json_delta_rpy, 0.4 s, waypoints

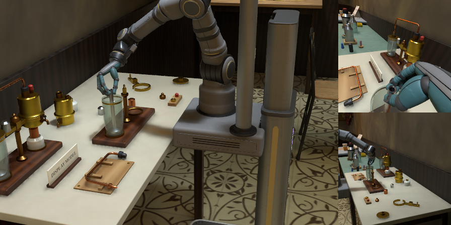R 397 175 185, -35 45 -82, 79 62 0, 7, tips 12 28 104, 19 46 105, 5 50 105. Base. Camera -230 1491 733, 28 -87 -40, -96 -29 -3

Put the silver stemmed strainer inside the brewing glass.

{"arm": {"position": {"x": 2.2, "y": -2.3, "z": -1.0}, "grip": 0.00, "thumb": {"thumb_x": 0.8, "thumb_y": 15.1, "thumb_z": -5.1}, "index": {"index_x": -1.4, "index_y": -7.1, "index_z": -3.1}, "middle": {"middle_x": -0.4, "middle_y": -8.1, "middle_z": -4.3}}, "base": {"forward": -0.1, "left": -0.1, "turn_left": 0.0}}
